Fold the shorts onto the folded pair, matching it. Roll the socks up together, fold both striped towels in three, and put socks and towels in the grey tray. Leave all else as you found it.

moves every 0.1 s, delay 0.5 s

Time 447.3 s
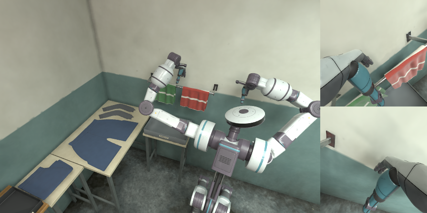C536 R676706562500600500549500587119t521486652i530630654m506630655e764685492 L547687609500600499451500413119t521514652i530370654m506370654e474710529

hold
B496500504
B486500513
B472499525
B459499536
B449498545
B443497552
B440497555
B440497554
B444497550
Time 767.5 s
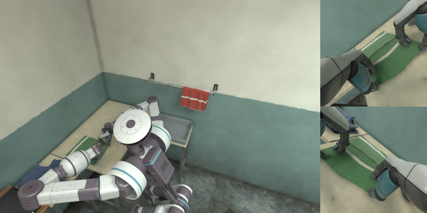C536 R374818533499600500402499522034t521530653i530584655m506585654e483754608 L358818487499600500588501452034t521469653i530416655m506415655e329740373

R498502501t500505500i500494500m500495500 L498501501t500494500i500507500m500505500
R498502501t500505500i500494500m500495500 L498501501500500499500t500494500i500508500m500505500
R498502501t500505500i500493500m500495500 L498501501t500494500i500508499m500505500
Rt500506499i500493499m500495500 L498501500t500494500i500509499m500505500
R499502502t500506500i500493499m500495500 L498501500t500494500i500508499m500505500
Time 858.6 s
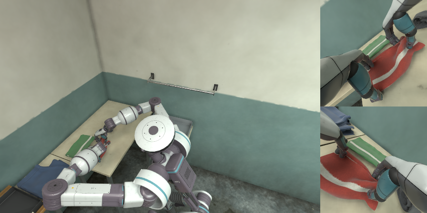C536 R365815538501600500402501522046t521526653i529592655m506593655e490745589 L360816492492600503587508452093t521499653i530386655m506385655e365729368

hold
hold
hold
hold
hold
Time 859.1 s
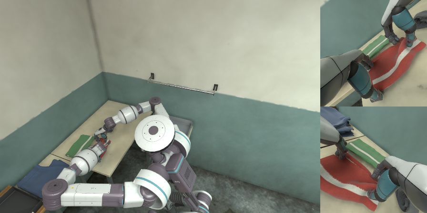C536 R365812538501600500402501522046t521526653i529592655m506592655e491744589 L360816492492600503587508452093t521499653i530386655m506385655e365729368

R501496500
R503492500t500497500i500502500m500502500
R507489499t500494500i501505500m500504500
R512489498499499499500t500493500m500505500
R519492496499499498500i500504500e512492503
R525496495499500498500
R527499495499500498500
R527502495499500497500
R521507496
R514512497500500498500
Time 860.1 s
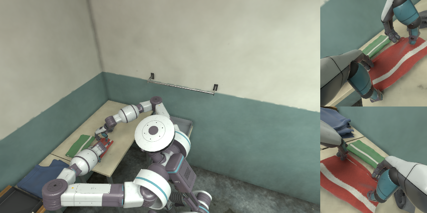C536 R369808537502600499402502521056t521520653i530596655m506597655e495742590 L360816492492600503587508452093t521499653i530386655m506385655e365729368

R508513497
R505510498
R503505499499500499500
hold
hold
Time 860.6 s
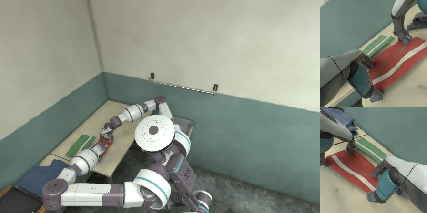C536 R382808535505600498402505522058t521519653i530597655m506598655e502743592 L360816492492600503587508452093t521499653i530386655m506385655e365729368

hold
R500500500501500501500t500499500i500501500m500501500e501496500 L501499500t500498500i500501500m500502500
R500499501501500502500t500495500i500505500m500504500 L502498500t500494500i500505500m500505500
R500497501501500503500m500505500 L504496500t500491500i500508500m500509500
R501498502501500504500 L506496500t500489500i500511500m500510500
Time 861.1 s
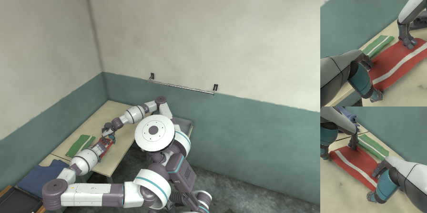C536 R385812534507600497403507521058t521519653i530597655m506598655e503744593 L360816492492600503587508452093t521499653i530386655m506385655e365729368

R501499503502500505500 L507495501i500504500m500502500
R500500503502500505500 L509496502t501479499i500513500m500506499
R500501502501500504500 L511497502t500501500i500501500m500502500
R500502503501500503500 L511498502500500499500t500498500i500502500m500502500e501495507
R499504503501500503500 L509500502t500508500i500497499m500501500
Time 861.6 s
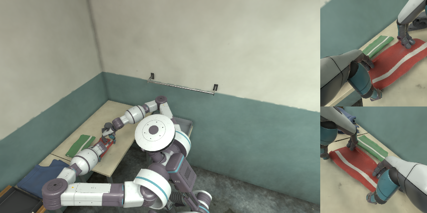C536 R384812534503600499402503521066t521515653i530601655m506601655e504744593 L361815492492600503587509452081t521493653i530391655m506392655e365728369

R499506502501500503500 L507501502499500499500t500503500i500499500
R500507501 L504504501499500499500
R500507500 L501507500
R500506500 L500506500
R500505500 L499504500
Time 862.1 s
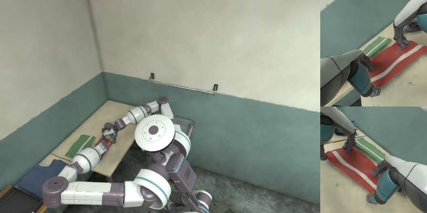C536 R384812536495600502402495521068t521514653i530602655m506602655e508746594 L367813493493600503588508452065t521484653i530399655m506397654e365726371

R500505500e499497500 L500505500
R500505500e499497500 L500506500
R500504500e500501500 L500505500
R500504500 L500503500
L500502500
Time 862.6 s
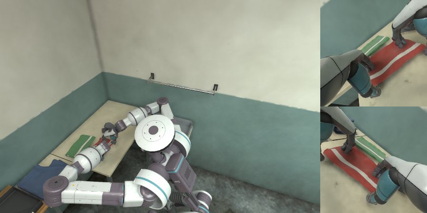C536 R384816536494600502403493521068t521514653i530602655m506602655e509748594 L368815493494600502588507452068t521486653i530398655m506398654e365728372

R500503500 L500502500m500500501
hold
hold
R499503501t500503500i500498500m500498500 L499501501t500498500i500501500m500502500
R498503501t500507500i500495500m500495500 L498501501t500495500i500505500m500505500
